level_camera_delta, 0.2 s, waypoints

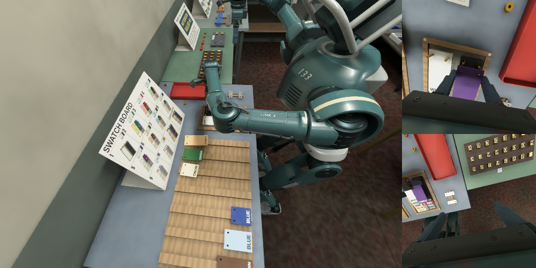R 149 427 950, 0 100 0, 13 0 99, 110. L 18 651 699, 0 100 -1, 13 1 99, 57. Base. Camera 1515, -4 79 61, 100 5 0

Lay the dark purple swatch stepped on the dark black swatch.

L495502501500500500489 B500500500
